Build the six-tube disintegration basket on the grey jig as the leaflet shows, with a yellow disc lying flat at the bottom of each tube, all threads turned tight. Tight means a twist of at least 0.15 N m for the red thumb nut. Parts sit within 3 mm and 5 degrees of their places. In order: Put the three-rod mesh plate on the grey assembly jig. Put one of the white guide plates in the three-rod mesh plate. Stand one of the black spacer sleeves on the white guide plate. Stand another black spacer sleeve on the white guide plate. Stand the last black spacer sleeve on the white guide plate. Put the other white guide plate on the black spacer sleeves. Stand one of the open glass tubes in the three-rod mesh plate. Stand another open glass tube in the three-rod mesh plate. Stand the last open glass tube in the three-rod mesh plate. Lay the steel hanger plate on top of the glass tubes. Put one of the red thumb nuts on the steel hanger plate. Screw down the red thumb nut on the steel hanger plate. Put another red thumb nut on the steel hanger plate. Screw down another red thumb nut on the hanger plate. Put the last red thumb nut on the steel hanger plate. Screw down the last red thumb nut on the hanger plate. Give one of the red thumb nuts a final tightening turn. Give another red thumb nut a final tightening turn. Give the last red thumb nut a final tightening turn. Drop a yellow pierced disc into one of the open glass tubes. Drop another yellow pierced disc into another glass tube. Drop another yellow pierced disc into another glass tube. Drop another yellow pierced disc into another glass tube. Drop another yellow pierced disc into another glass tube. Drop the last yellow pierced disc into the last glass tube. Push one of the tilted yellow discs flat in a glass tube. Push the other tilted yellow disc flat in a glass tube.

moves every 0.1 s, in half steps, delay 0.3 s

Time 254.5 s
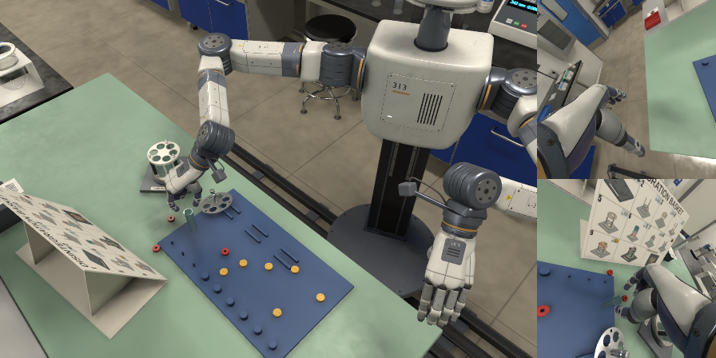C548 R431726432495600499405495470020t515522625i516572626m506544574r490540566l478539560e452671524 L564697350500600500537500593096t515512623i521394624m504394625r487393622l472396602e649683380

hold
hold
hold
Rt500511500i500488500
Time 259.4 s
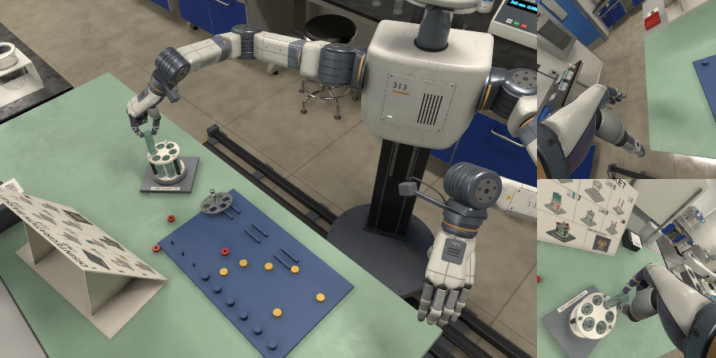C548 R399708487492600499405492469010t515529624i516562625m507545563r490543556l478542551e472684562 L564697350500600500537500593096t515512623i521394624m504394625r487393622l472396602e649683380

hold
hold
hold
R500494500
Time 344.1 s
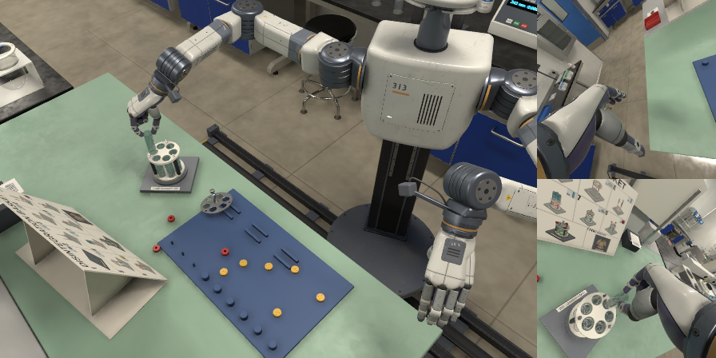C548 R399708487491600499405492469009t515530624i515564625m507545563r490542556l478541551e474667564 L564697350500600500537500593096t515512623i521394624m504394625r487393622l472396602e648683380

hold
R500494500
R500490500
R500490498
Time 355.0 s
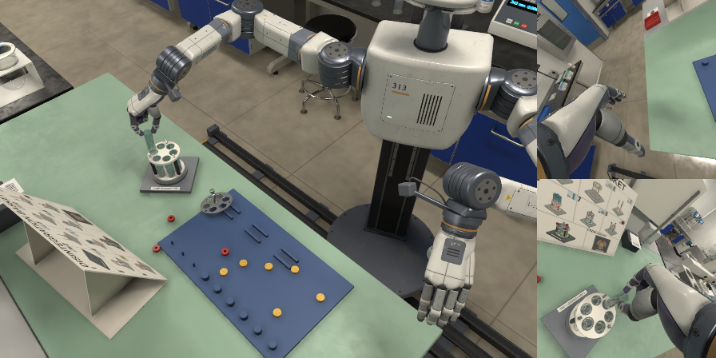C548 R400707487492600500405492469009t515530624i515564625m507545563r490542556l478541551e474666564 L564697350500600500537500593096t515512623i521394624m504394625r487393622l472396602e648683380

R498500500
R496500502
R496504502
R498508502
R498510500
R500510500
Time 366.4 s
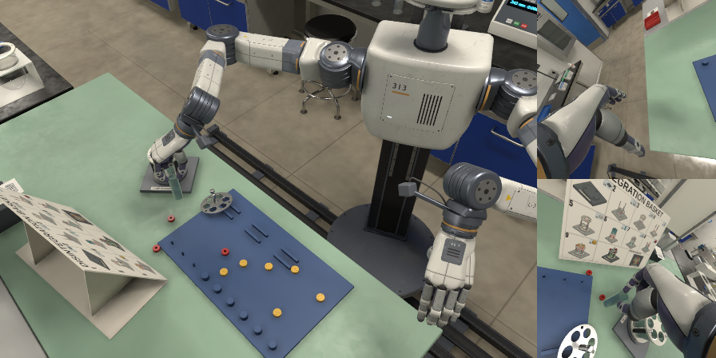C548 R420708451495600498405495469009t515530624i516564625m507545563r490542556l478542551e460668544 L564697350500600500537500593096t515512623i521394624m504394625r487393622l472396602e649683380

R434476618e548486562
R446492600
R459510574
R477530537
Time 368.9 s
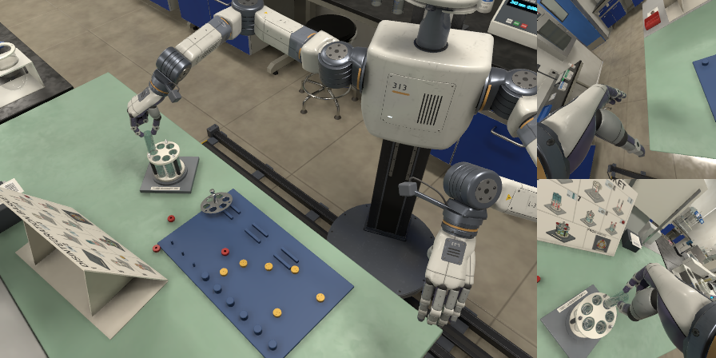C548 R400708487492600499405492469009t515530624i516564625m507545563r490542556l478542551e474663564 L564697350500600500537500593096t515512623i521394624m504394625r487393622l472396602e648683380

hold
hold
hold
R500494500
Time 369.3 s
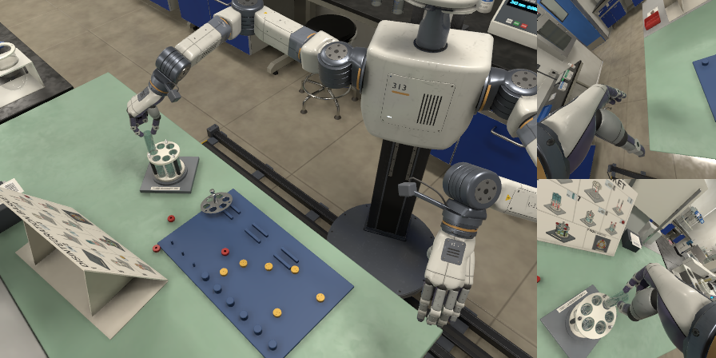C548 R399708487492600499405492469009t515530624i516564625m507545563r490542556l478542551e474663564 L564697350500600500537500593096t515512623i521394624m504394625r487393622l472396602e649683380

R500488500
hold
hold
hold
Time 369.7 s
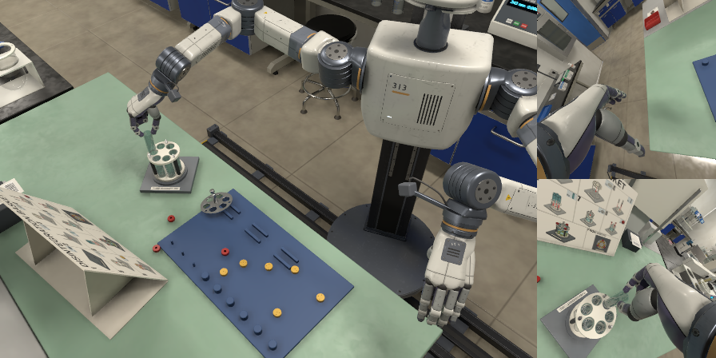C548 R399707487492600499405492469009t515530624i516564625m507545563r490542556l478542551e474663564 L564697350500600500537500593096t515512623i521394624m504394625r487393622l472396602e649683380

R500500500
R500500500500500502500
hold
R500504500502500502500
R502508500
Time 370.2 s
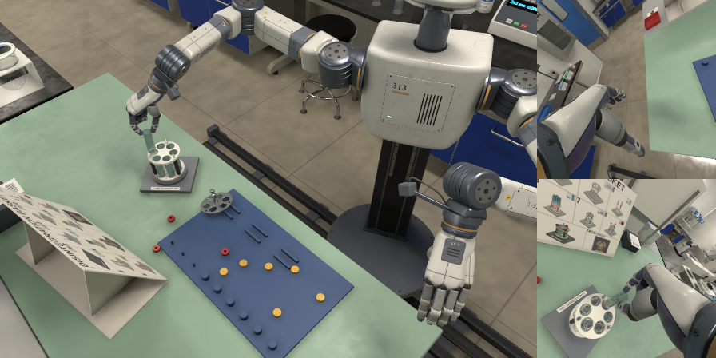C548 R399706487492600499405492469009t515530624i516564625m507545563r490542556l478542551e474663564 L564697350500600500537500593096t515512623i521394624m504394625r487393622l472396602e649683380

R502510500
R500510500
R500510500
R500510500
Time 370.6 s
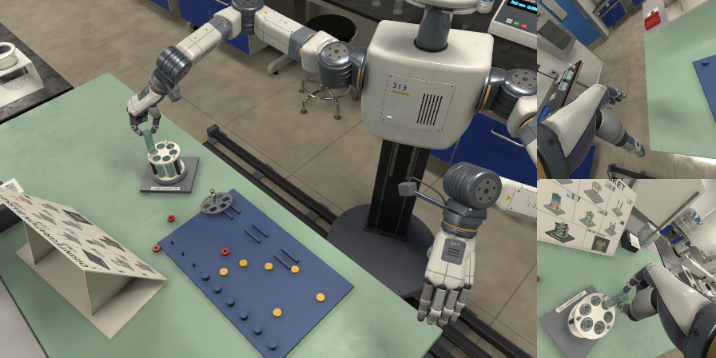C548 R400707487491600500405491469009t515530624i516564625m507545563r490542556l478542551e474663564 L564697350500600500537500593096t515512623i521394624m504394625r487393622l472396602e649683380

R500498500
hold
hold
hold
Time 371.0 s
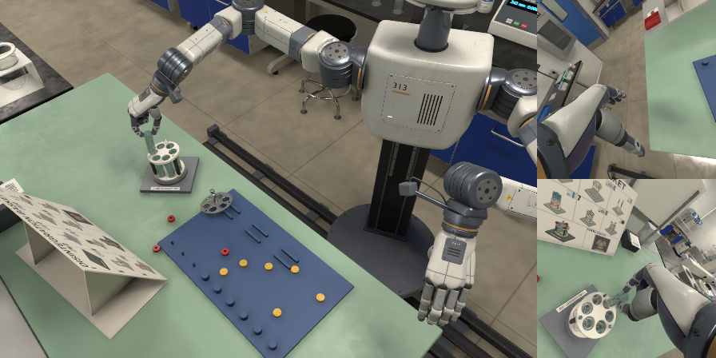C548 R400708487490600499405491469009t515530624i516564625m507545563r490542556l478542551e474662564 L564697350500600500537500593096t515512623i521394624m504394625r487393622l472396602e649683380

hold
hold
hold
R500494500
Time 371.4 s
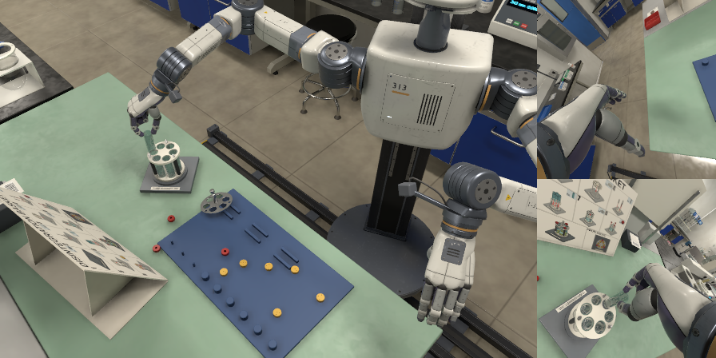C548 R400708487491600500405491469009t515530624i516564625m507545563r490542556l478542551e474662564 L564697350500600500537500593096t515512623i521394624m504394625r487393622l472396602e649683380

R500488500
hold
hold
hold
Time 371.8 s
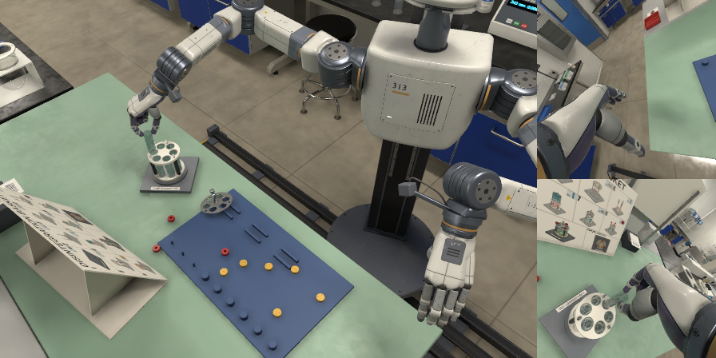C548 R400707487491600500405491469009t515530624i516564625m507545563r490542556l478542551e474662564 L564697350500600500537500593096t515512623i521394624m504394625r487393622l472396602e649683380

hold
R498500498498500500500
hold
R498504498
R500508500
R500510500
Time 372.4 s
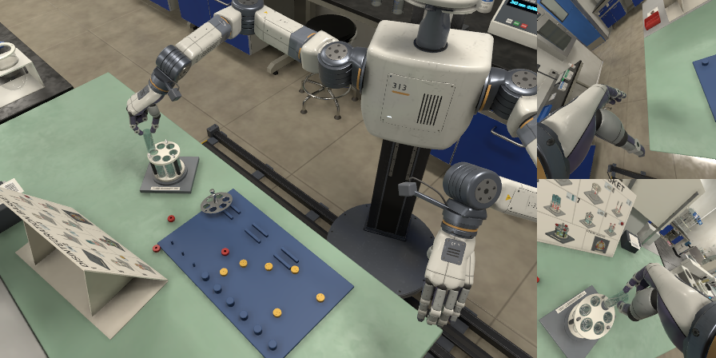C548 R399706487491600499405491469009t515530624i516564625m507545563r490542556l478542551e474662564 L564697350500600500537500593096t515512623i521394624m504394625r487393622l472396602e649683380

R500510500
R500510500
R500500500
hold
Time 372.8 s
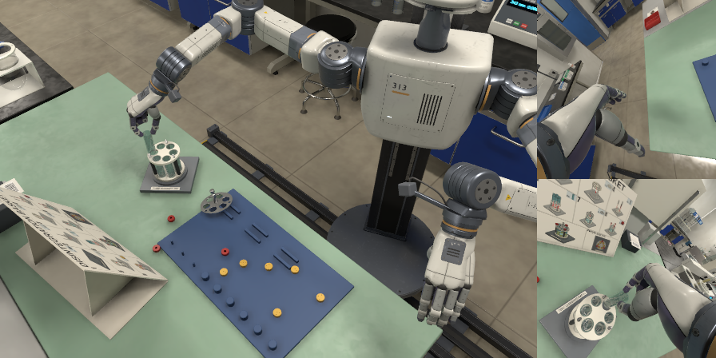C548 R399708487491600499405491470009t515530624i516564625m507545563r490542556l478542551e474662564 L564697350500600500537500593096t515512623i521394624m504394625r487393622l472396602e649683380

hold
hold
hold
R500500500
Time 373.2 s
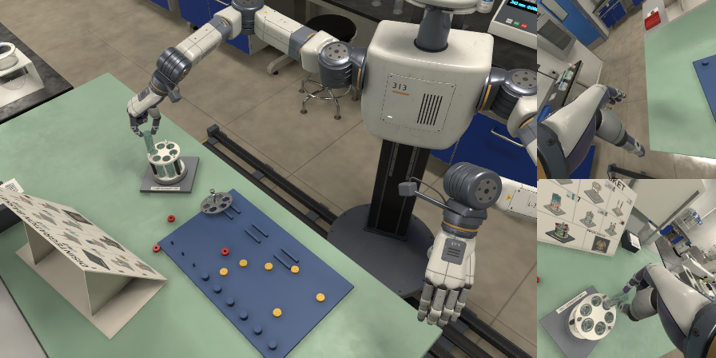C548 R399708487491600499405491469009t515530624i516564625m507545563r490542556l478542551e474662564 L564697350500600500537500593096t515512623i521394624m504394625r487393622l472396602e649683380

R500498500
R500492500
R500488500
hold
hold
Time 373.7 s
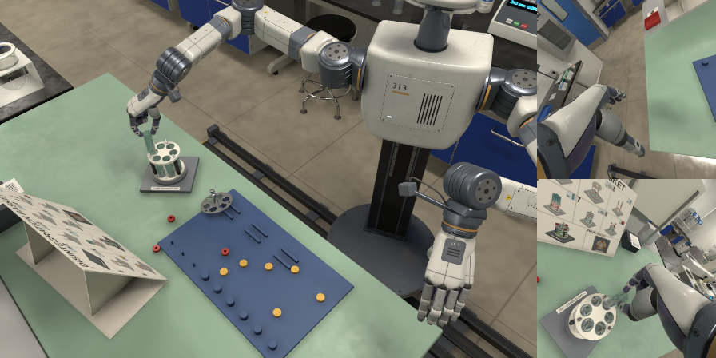C548 R399707487491600499405491469009t515530624i516564625m507545563r490542556l478542551e474662564 L564697350500600500537500593096t515512623i521394624m504394625r487393622l472396602e649683380

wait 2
R502500502
R504500504
R504504504
R502506502
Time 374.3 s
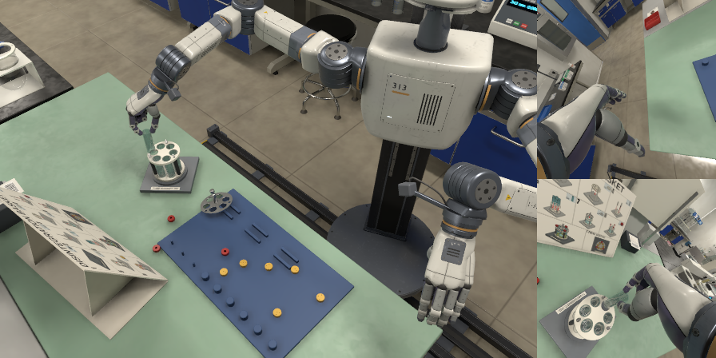C548 R399706487491600499405491469009t515530624i516564625m507545563r490542556l478542551e474662564 L564697350500600500537500593096t515512623i521394624m504394625r487393622l472396602e649683380

R500508500
R500508500
R500508500
R500508500
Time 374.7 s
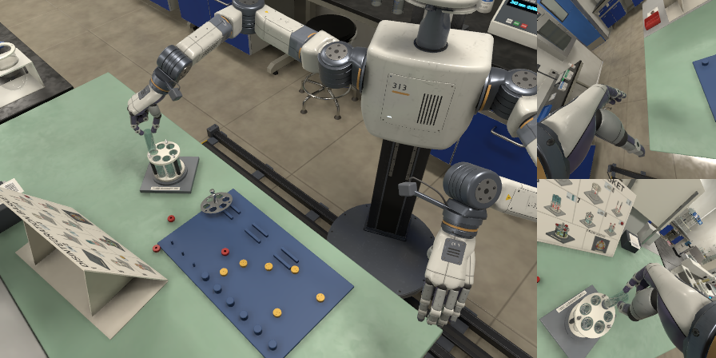C548 R400707488491600499405491469009t515530624i516564625m507545563r490542556l478542551e475662565 L564697350500600500537500593096t515512623i521394624m504394625r487393622l472396602e649683380

R500508500
R500500500
hold
hold
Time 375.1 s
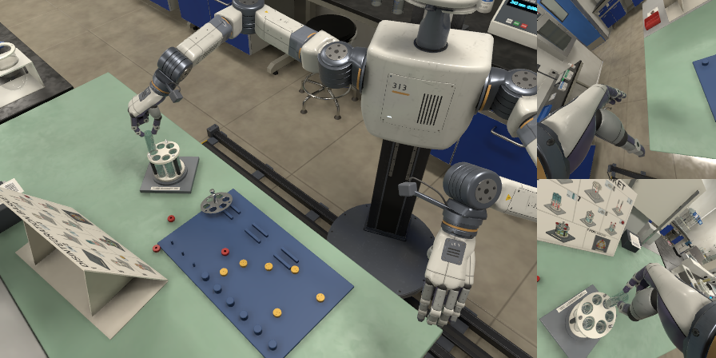C548 R400708488491600498405491469009t515530624i516564625m507545563r490542556l478542551e475662565 L564697350500600500537500593096t515512623i521394624m504394625r487393622l472396602e649683380

hold
hold
hold
R498494500
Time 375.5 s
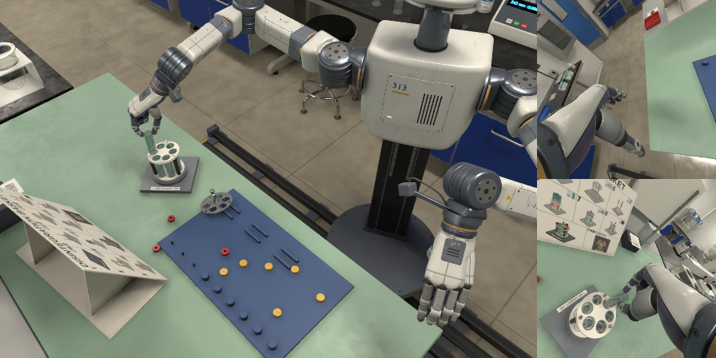C548 R400708488491600499405491469009t515530624i516564625m507545563r490542556l478542551e475662565 L564697350500600500537500593096t515512623i521394624m504394625r487393622l472396602e649683380

R498488500
R500488500
hold
hold
hold
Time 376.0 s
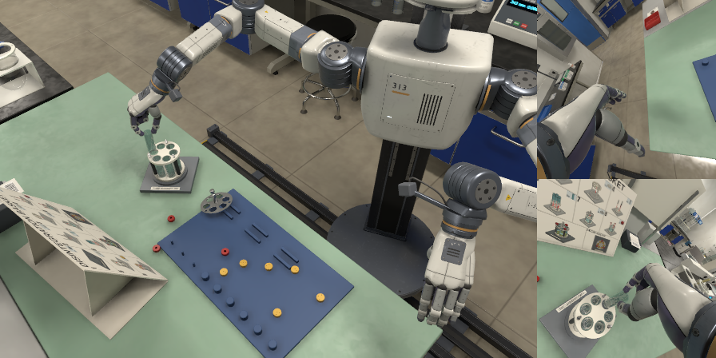C548 R400707488491600499405491469009t515530624i516564625m507545563r490542556l478542551e475662565 L564697350500600500537500593096t515512623i521394624m504394625r487393622l472396602e649683380

hold
R498500498502500500500
R498500496
R498504496
R500508498
R500510500
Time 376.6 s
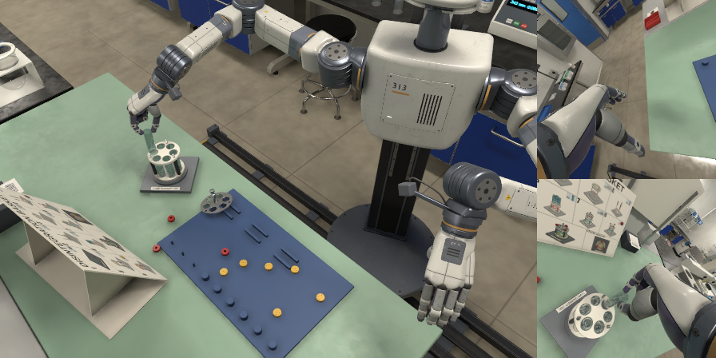C548 R400706488491600499405491469009t515530624i516564625m507545563r490542556l478542551e475662565 L564697350500600500537500593096t515512623i521394624m504394625r487393622l472396602e648683380

R500510500
R500510500
R500500500
hold
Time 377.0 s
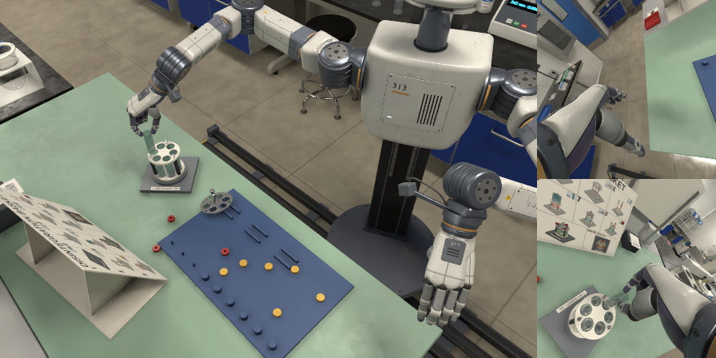C548 R399707487491600500405491469009t515530624i516564625m507545563r490542556l478542551e474662564 L564697350500600500537500593096t515512623i521394624m504394625r487393622l472396602e649683380

hold
hold
hold
hold
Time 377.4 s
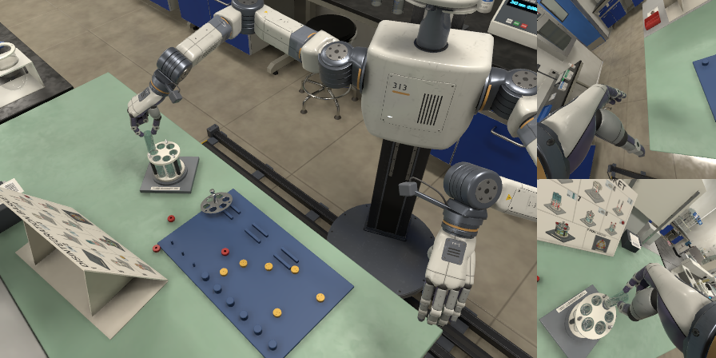C548 R399708487491600500405491469009t515530624i516564625m507545563r490542556l478542551e474662564 L564697350500600500537500593096t515512623i521394624m504394625r487393622l472396602e649683380

R500494498
R500488500
hold
Rt502512496r500501500
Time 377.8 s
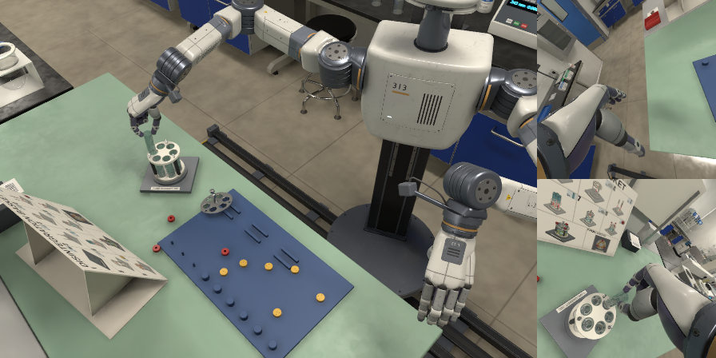C548 R399708487491600500405491469009t515530624i516564625m507545563r490542556l478542551e474662564 L564697350500600500537500593096t515512623i521394624m504394625r487393622l472396602e649683380

hold
hold
hold
R500500502
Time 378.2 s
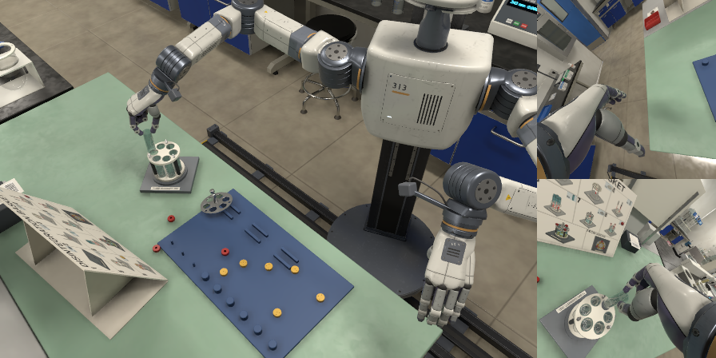C548 R400706487491600500405491469009t515531624i516565625m507545563r490543556l478542551e474662564 L564697350500600500537500593096t515512623i521394624m504394625r487393622l472396602e649683380

R500502504
R500506504
R500508502
R500510500
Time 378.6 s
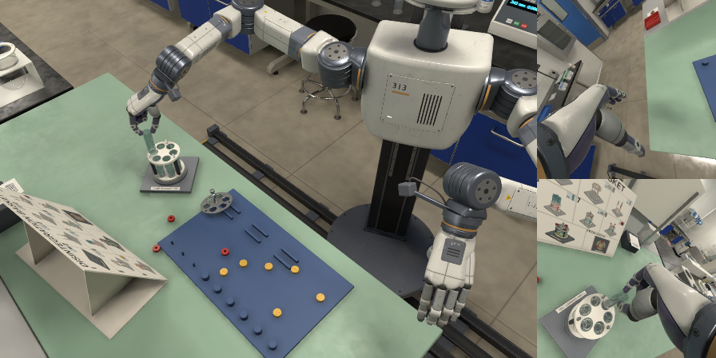C548 R399706487491600500405491469009t516531624i516565625m507545563r490543556l478542551e474662564 L564697350500600500537500593096t515512623i521394624m504394625r487393622l472396602e649683380

R500510500
R500510500
R500510500
R500500500
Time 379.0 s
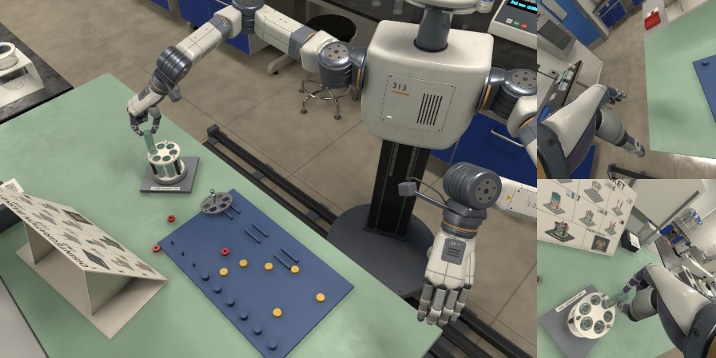C548 R399708488491600500405491469009t516531624i516565625m507545563r490543556l478542551e475662564 L564697350500600500537500593096t515512623i521394624m504394625r487393622l472396602e649683380

R498498500
hold
hold
hold
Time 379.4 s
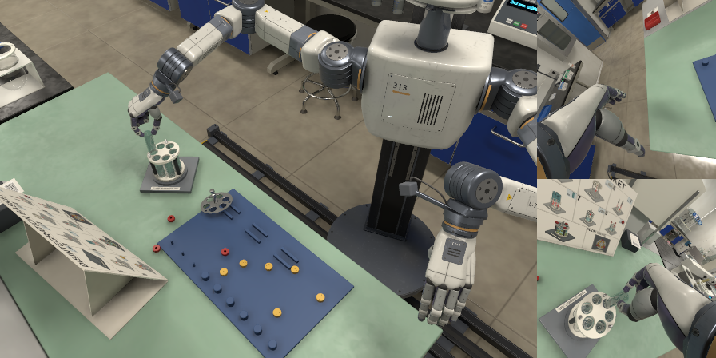C548 R400708488490600499405491469009t516531623i516565625m507545563r490543556l478542551e475662565 L564697350500600500537500593096t515512623i521394624m504394625r487393622l472396602e649683380

hold
hold
Rt500511497i501489497
R500498500
